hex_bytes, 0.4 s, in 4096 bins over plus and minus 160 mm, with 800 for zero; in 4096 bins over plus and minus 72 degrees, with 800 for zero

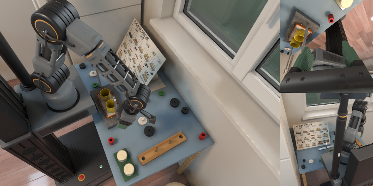R -49 713 382, -33 94 5, -14 1 -99, 71. Base. Camera 965, 2 81 59, 100 -3 0

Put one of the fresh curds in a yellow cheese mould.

922AFAB5982A7F78703E6800800800
